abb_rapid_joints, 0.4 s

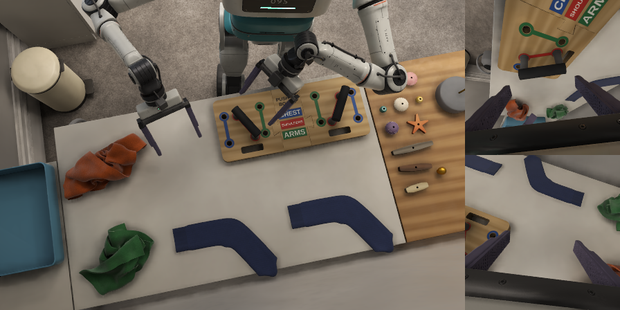R joints 37 73 -27 120 -105 67 13, 512 -295 162, 58 29 -76, 45 -90 0, 128. L joints 68 23 -66 131 53 -90 -131, 389 -44 165, 42 -45 -79, 74 67 0, 128. Torso joints 327. Base. Camera 745 -114 1282, -17 -1 -99, -2 100 0
T_ROB_R: MoveAbsJ [36.8,72.5,-27.5,120.2,-105.4,66.6,12.7], vmax, fine, tool0;
T_ROB_R: g_MoveTo 128.0;
T_ROB_L: MoveAbsJ [67.9,22.8,-66.2,131.5,53.2,-90.5,-131.4], vmax, fine, tool0;
T_ROB_L: g_MoveTo 128.0;
Set_torso [326.7];
Set_base [0.0,0.0,0.0];

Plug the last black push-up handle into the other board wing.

Stop;
